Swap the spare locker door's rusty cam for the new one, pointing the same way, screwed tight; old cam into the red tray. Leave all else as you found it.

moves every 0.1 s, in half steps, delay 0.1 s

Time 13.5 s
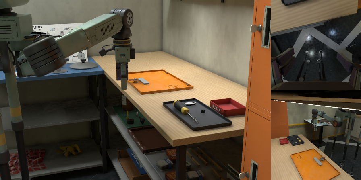C517 R486587553500600500509500400120e436545481

hold
B503497500
B512490500
B523481500
B533472500
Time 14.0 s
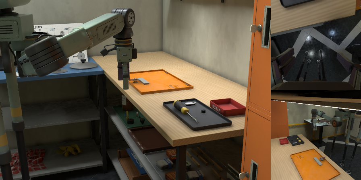C517 R491587550500600500509500400120e441545478

B539467501
B541466501
B537469501
B529476500
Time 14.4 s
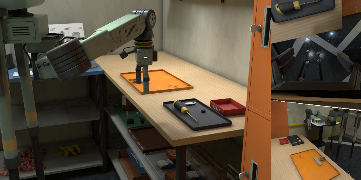C517 R510587537500600500509500400120e459545465

B520483500
B508493500
hold
hold
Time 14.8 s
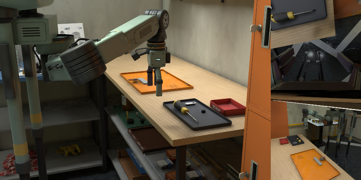C517 R516587533500600500509500400120e465545461

R500504500 B501499500
R502516498e500514500
R500530498e500532500
R500542502e500542500
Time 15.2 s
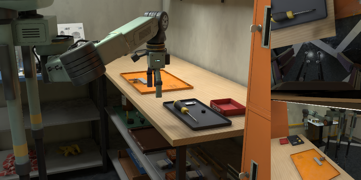C517 R516591533500600500509500400120e465549461

R500552502e500546500
R500552500e500548500
R500548500e500548498
R500538500e500540500
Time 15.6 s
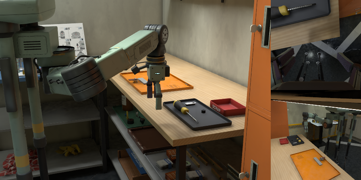C517 R516602533500600500509500400120e466559461

R500536500e500538500
R500526500e500532502
R500512500
hold
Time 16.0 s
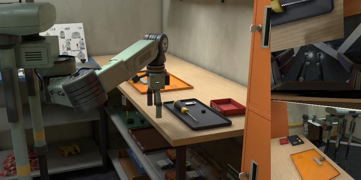C517 R516607533500600500509500400120e466566461

hold
hold
hold
R500480500500500500460e493478503
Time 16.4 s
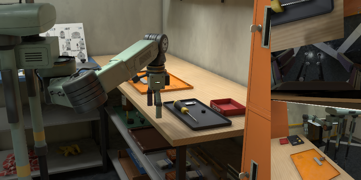C517 R516607533500600500509500400120e466565461

R503460505500504500460e494460509
R518456526499526496460e512448523
R535468551500548492460e532442537
R542482567498560487460
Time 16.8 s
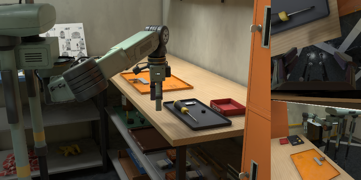C517 R520599539503600499490500400098e468554466

R545494572496568487460e557456554
R549500572496570487460e576486559
R549502572494568487466e585500567
R549500574492570488500e583492579
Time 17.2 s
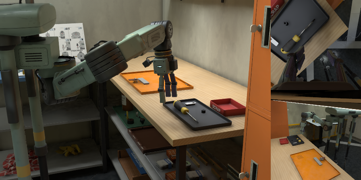C517 R530598555510599492442499418061e484549479

R547500574492570490500e571478589
R542500567492564490500e565492588
R539500560491558492500e559500587
R533504549493546495500
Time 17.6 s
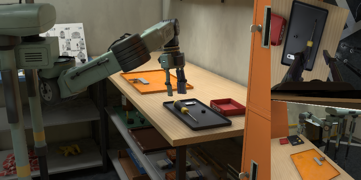C517 R540598570509598480410499456046e499546499

R524506537493534495500
R512512521496520497500
R504518509498508498500
R502516502
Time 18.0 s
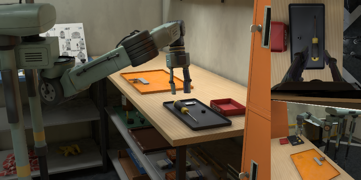C517 R543600575507597475404499473046e503546508

R500510500
hold
hold
R500500500
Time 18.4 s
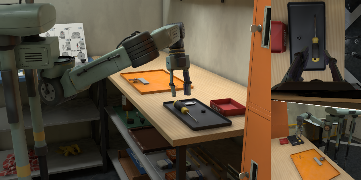C517 R543602575507597475404500472046e503546507

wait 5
R502512498
R503524496500498500500
R503538496
R500544498502498500500
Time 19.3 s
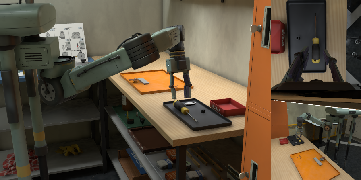C517 R544607574507597475404500472046e504548507

R500538498
R500532500
R500524502
R500516500
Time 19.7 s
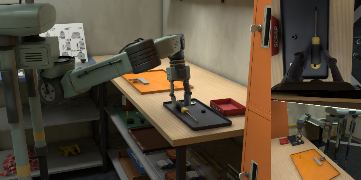C517 R544614574507597476404500471046e505552506

R500510500
R500506500
hold
hold
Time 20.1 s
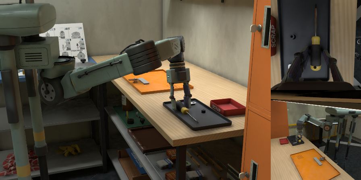C517 R544615574507597476404500471046e505552506

R500500500500500500460
R500500500500500500460
R500500500500500500460
R500500500500500500460
hold
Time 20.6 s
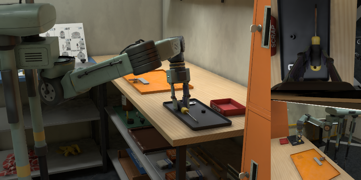C517 R544615574507597476404500471033e505552506

hold
hold
hold
hold
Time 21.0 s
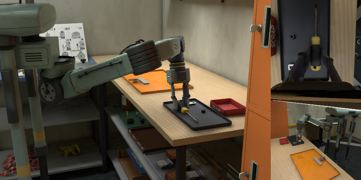C517 R544615574507597476404500471032e505552506

R500496500
R500490500
R500478500
R500468500
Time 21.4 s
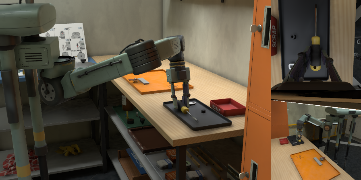C517 R544613574507597476404500471032e505551506

R500460500
R499454508502500500500
R491444539510502502500
R480436572522504504500
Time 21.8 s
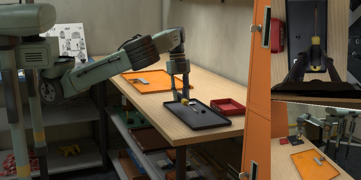C517 R543603578506598480404500472032e504548507

R474438593528504503500
R472442603532504504500
R471442609536506505500
R470446606536506505500e520520532
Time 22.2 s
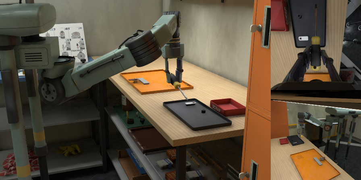C517 R537589600503600503403503476032e506546515

R470446606538506505500e526534533
R469448608540506505500e522526535
R467450608540508505500
R465452611542508506500
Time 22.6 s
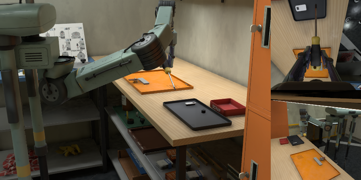C517 R530578624500595530402505482032e510551523

R464454613546508507500
R465460611548508505500
R462464613550508505500
R458470614552508506500
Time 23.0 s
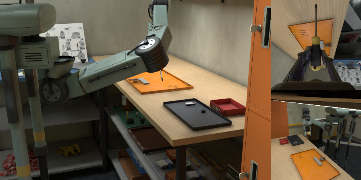C517 R521569649498579561401505490032e513556529

R458478614552508506500
R456486616554508506500
R457494608552508506500
R459502598548508507500e512542533
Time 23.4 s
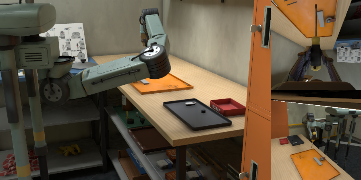C517 R512565673500551586400503498032e516563535

R465508577538506505500
R474514552528504503500
R485520526516502501500
R494524509
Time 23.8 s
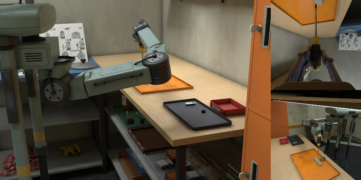C517 R506568686501532595400500502032e518570541

R498518502
R500510500
hold
hold
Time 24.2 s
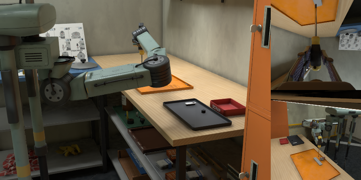C517 R506570686501531595400500502032e518572541

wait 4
R493502497
R485502495
R475504491
R466508487
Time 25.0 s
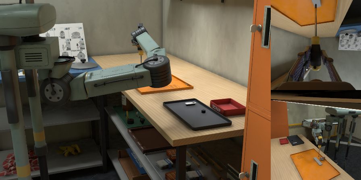C517 R504571685502531595400500502032e518572540

R466512487502500500500
R471514490
R485518495
R494518497
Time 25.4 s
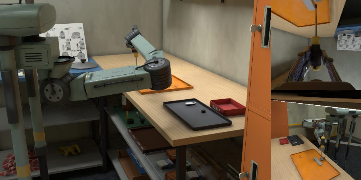C517 R497573683502531595400500502032e519575539

R498516498
R498510500
R500506500
hold
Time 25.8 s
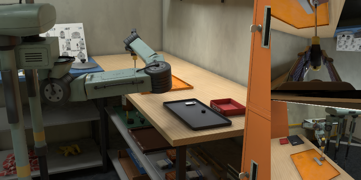C517 R497576683501531595400500501032e519577539

R502504500
hold
hold
R502506502498492500500
R502508500498478500500
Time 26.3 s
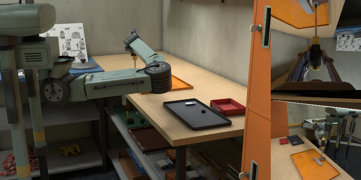C517 R497576683499531595400500499032e519576538

R504508501498468500500
R506508501498466500500
R506510503498464500500
R504510503498464498500
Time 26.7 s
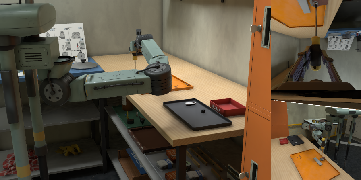C517 R498577683475531592403499474032e519583540

R504510503500464498500
R504512503500464498500
R503512505500462498500
R503510505500462498500
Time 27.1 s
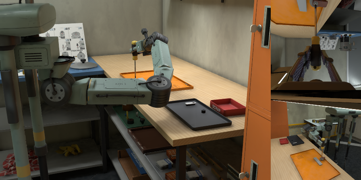C517 R499577683451531582414499449032e518594550

R501510504500464498500
R501512504500466498500
R501510506500464498500
R500510508498464498500
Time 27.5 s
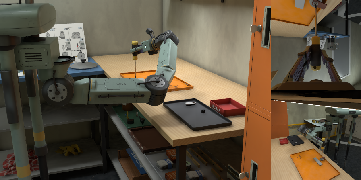C517 R499577683431530566431499428032e516594564

R500510508498464498500
R501510506500464498500
R503510507500464500500
R499510506500466498500
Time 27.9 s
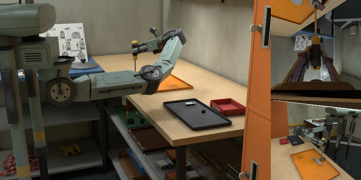C517 R500577684416530545453499412032e509587582

R497510506500474498500
R497510504500486498500
hold
hold
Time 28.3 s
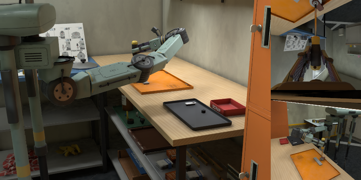C517 R500577684411531534464500407032e503581592

R501508504498506500500
R499506504498510500500
R500502502500508500500
R500496500
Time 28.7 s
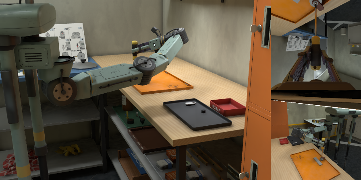C517 R500577684413531538459499409032e506583588

R500484502
R500470500
R500460498
R502458490498502498500
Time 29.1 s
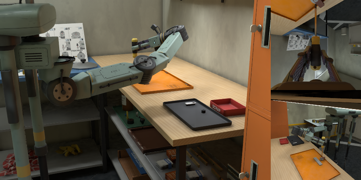C517 R500571684413531539459499409032e505580589

R509462453486508487500
R516474414472516474500
R525488391465522469500
R528502383461522468500
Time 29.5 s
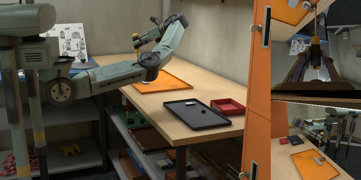C517 R503565669424551541449492415032e513574571

R533514378460522466500
R535520382460522466500
R538528383460522466500
R542534384461520468500
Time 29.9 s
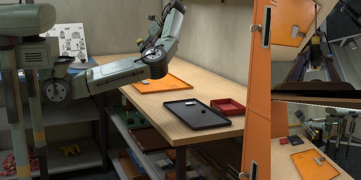C517 R510569643448579533431484429032e516565548

R546538389463520471500
R548544389463520471500e487462420
R548546389465518471500
R548548395467518471500
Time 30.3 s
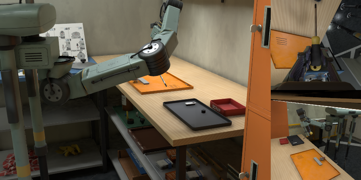C517 R520579619471594516418484445032e514557530

R550550398468516474500
R550552396468516474500
R552552400470516474500
R555550403472516476500
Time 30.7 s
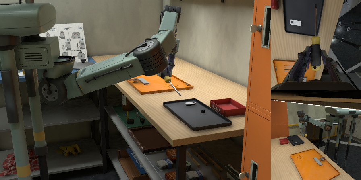C517 R531590596492600496409491459032e510554516

R552548406474514479500
R545544413477512479500
R537540432481510484500
R529536455486508489500
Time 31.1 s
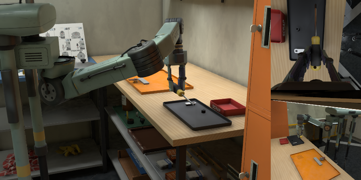C517 R542600578505598479405498469032e507554507

R515530476
R505524493498502498500
R502518498
R500512500
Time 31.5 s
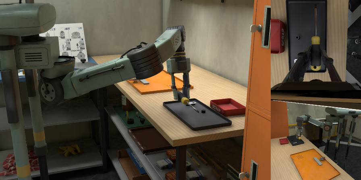C517 R544606575507597476404500471032e507556506

R500506500
hold
hold
hold
R500508500498500500500
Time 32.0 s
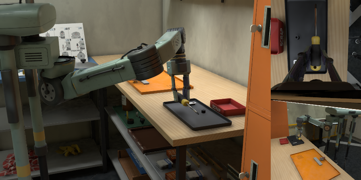C517 R544607575507597476404500471032e507556506

R500518500
R498526500
R498528500
R500524500
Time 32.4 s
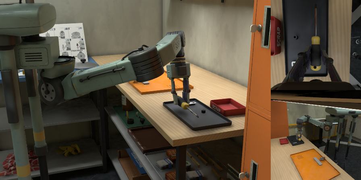C517 R544612575507597475404499471032e507558505

R500518500
R500512500
R500510498
hold
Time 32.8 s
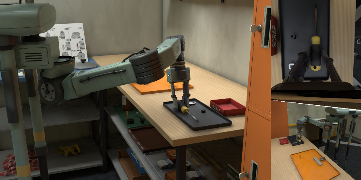C517 R544615575507597475404500471032e508560505

R500502500
hold
hold
R498502500500500498514
hold
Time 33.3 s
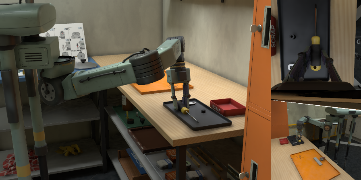C517 R544615574508597476404500471032e508560505

hold
hold
hold
hold
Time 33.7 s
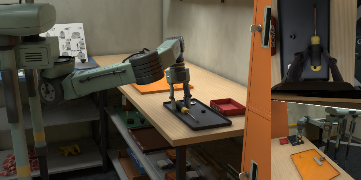C517 R544616574508597476404500471046e507560505

R500496500
R500490500
R500480500
R500470500
R500460502
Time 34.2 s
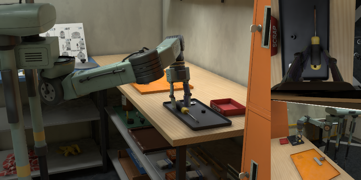C517 R544613574508597476404500471046e507558505

R499456506500504500500
R489462526502520500500
R475470556504544501500
R467476579504562501500
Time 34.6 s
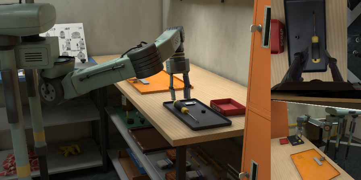C517 R542604579505597476402501482046e508553511

R462482591506568499500
R463488589506568499500
R460494590506570499500
R462498591507572497500
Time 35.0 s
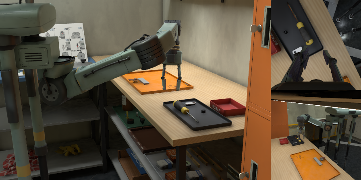C517 R534600598494598480406500533046e511550526

R463500589505570495500
R463500589505570495500
R462500591505570495500
R463500589505568495500e504510552
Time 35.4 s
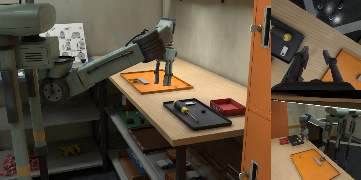C517 R525600618489599489436501577046e510547539

R463500589505570495500e506518552
R465502589505570495500e506520556
R463500589503570493500e499508561
R463500589501570492500e494506566
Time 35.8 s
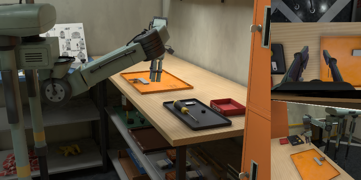C517 R517600638489599497484501599046e511550552

R465500589501570494500e490508571
R464502591501570494500e482500576
R462500591499572494500e476502581
R463498589497572493500e474510585
